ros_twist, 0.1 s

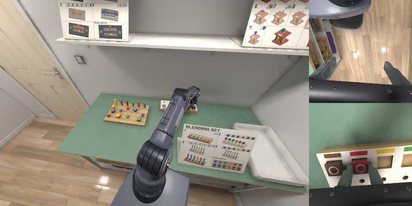R -33 -832 855, 4 -13 -99, 95 31 0, 33. L 277 209 1109, 0 0 -100, 0 100 0, 110. Base. Head -67 46. Camera 2 -76 1606, 27 -64 -72, -92 -39 0

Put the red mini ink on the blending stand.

right_twist: {linear: {x: 0.000, y: -0.002, z: -0.010}, angular: {x: -0.01, y: -0.02, z: 0.09}}
right_gripper: {position: 0.046}
left_twist: {linear: {x: 0.000, y: 0.000, z: 0.000}, angular: {x: 0.00, y: 0.00, z: 0.00}}
left_gripper: {position: 0.110}
cmd_vel: {linear: {x: 0.000, y: 0.000}, angular: {z: 0.00}}
head: {pan: 0.00, tilt: 0.00}
